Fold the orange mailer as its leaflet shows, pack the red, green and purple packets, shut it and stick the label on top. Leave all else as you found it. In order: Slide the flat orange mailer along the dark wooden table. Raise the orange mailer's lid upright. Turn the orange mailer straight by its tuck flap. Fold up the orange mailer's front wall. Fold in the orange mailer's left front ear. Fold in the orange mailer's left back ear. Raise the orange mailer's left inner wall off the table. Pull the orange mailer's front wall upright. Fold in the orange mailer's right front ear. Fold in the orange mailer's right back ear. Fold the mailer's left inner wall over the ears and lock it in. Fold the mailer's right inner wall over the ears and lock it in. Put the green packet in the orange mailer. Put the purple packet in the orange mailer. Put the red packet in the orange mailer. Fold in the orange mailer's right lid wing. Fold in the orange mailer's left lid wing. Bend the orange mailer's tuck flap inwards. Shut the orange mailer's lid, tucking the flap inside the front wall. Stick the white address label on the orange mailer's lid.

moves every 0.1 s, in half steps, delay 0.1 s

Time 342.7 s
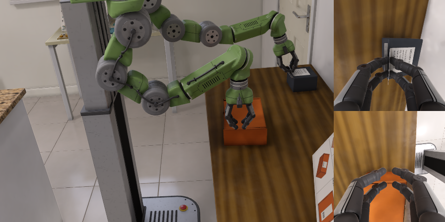C529 R546683538500600500401500513012t518486646i518514646m482514647r482486647e473646532 L626689660532595499595468498000t518505645i518495646m482494646r482504646e530630644

hold
hold
L503488499
L508476498
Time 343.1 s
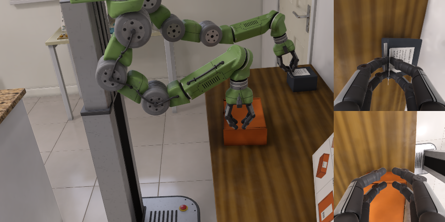C529 R546683538500600500401500513012t518486646i518514646m482514647r482486647e473646532 L626689660532595499595468498000t518505645i518495646m482494646r482504646e531630644

L515466498
L520464498
L520462498
L523458497
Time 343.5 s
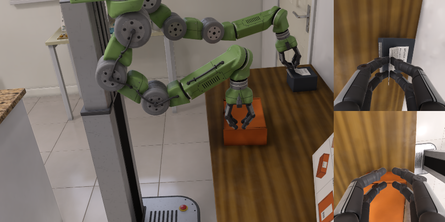C529 R546683538500600500401501513012t518486646i518514646m482514647r482486647e473646532 L629683660532595499595468498000t518505645i518495646m482494646r482504646e533627644

L527454498
L530450497
L532438498
L532430498
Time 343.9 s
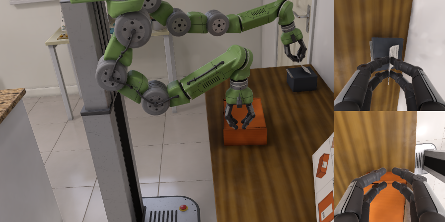C529 R546683538500600500401500513012t518486646i518514646m482514647r482486647e473646532 L636673659532595499595468498000t518505645i518495646m482494646r482504646e541615645

L521442496499500497500
L506466494499502497500
L490486489500502496500
L480492483501502494500
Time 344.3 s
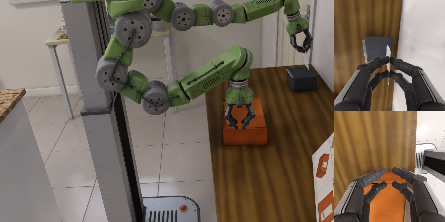C529 R546683538500600500401500513012t518486646i518514646m482514647r482486647e473646532 L640664659533594499594467497000t518505645i518495646m482494646r482504646e543611644

L466500472500500496500
L456500464499500495500
L444500457499502495500
L434500450500502496500
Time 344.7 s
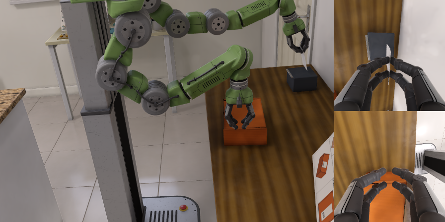C529 R546683538500600500401500513012t518486646i518514646m482514647r482486647e473646532 L633664653537593499593463497000t518505645i518495646m482494646r482504646e533623641

L422500443500502496500
L413500435
L407500434499500497500
L404500432499500497500
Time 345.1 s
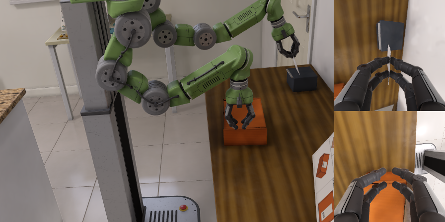C529 R546683538500600500401500513012t518486646i518514646m482514647r482486647e473646532 L620664643540591499591460496000t518505645i518495646m482494646r482504646e522632636

L402504433499502497500
L401502435499502497500
L401502435
L401502435498500499500
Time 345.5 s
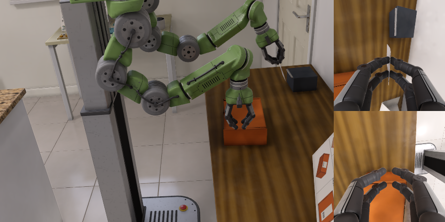C529 R546683538500600500401500513012t518486646i518514646m482514647r482486647e473646532 L598664628544590498590456495000t518505645i518495646m482494646r482504646e499643629

L402504438499500497500
L401504439
L399504438498502499500
L400504437498502499500
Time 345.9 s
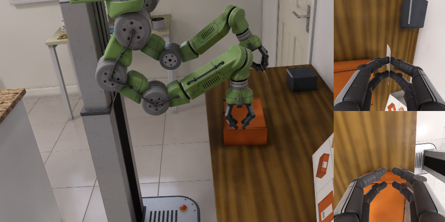C529 R546683538500600500401500513012t518486646i518514646m482514647r482486647e473646532 L578664615546589498589454496000t518505645i518495646m482494646r482504646e481647627

L401504439
L405502444500502500500e430500518
L438502464e456498515
L476502485500500500500e485498505
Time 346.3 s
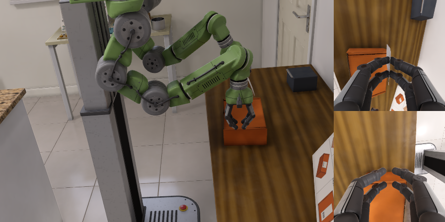C529 R546683538500600500401500513012t518486646i518514646m482514647r482486647e473646532 L559664603547588497588453495000t518505645i518495646m482494646r482504646e467648630

Le500500500
hold
R504498500 L499502495500502500500
R523492505502500508500 L497504467497506489500
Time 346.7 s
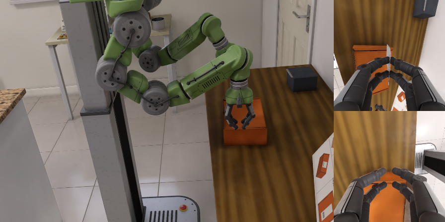C529 R546683538500600500401500513012t518486646i518514646m482514647r482486647e473646532 L558665602547588497588453495000t518505645i518495646m482494646r482504646e467648630

R546486509502500515500 L495508436497510477500
R561482511502500520500 L496512422498510468500
R563482513502500520500 L495516424497508467500
R557482511503500518500 L490522428495506466500
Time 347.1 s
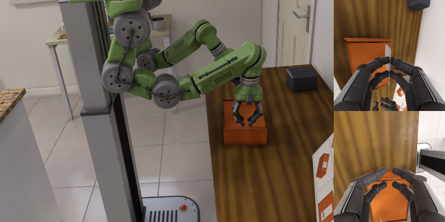C529 R555680540489599501401489513012t518486646i518514646m482514647r482486647e490636533 L558666590560579494579439491000t518505645i518495646m482494646r482504646e464653633

R544484508502500515500 L483526431493502465500
R525488506502500508500e538448502 L474532435493502465500e489514522
L472532443494502468500i500528483m500530482r500469479
L478522463496502479500
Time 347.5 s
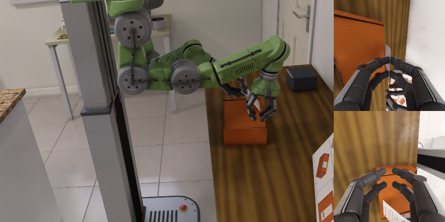C529 R563678541479598502403479512012t518486646i518514646m482514647r482486647e500628534 L556671577575565491565424492000t518505645i518495646m482494646r482504646e461656638

hold
R498500499 L498500499499500497500
hold
hold
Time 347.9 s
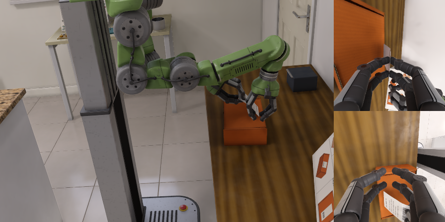C529 R563678541480598503403480513012t518486646i518514646m482514647r482486647e499627534 L554674573581557489557418492000t518505645i518495646m482494646r482504646e461657641

hold
hold
hold
R496498502
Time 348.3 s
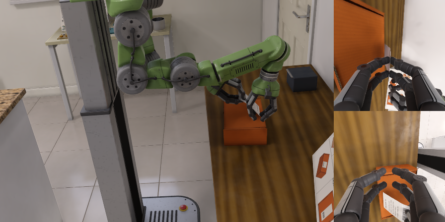C529 R563678541480598503403480512012t518486646i518514646m482514647r482486647e499627534 L554674573581557489557418492000t518505645i518495646m482494646r482504646e461657641

hold
hold
hold
L491510499
L483522497
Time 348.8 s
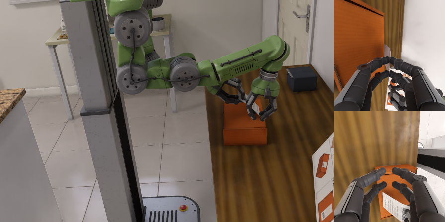C529 R563678541480598503403480512012t518486646i518514646m482514647r482486647e499627534 L554674573581557489557418492000t518505645i518495646m482494646r482504646e461657641

L480530497501500503500
R500500504 L478530501
R503500525501500505500e518486509 L480530502e496502510
R507500554501500510500e531472519 L482530503e498504508
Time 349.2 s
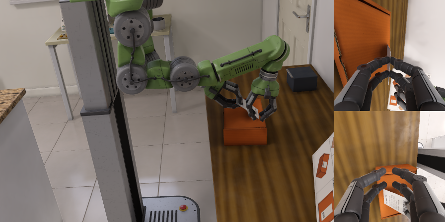C529 R563678542480598503403480513012t518486646i518514646m482514647r482486647e500626535 L550680572580558490558419492000t518505645i518495646m482494646r482504646e460658644

R512500584502500513500 L486524503
R511506601502500513500e544474539 L489522503e498504508
R506512597502500508500e533488539 L492516502
R497520585502502504500 L495508501e498498503
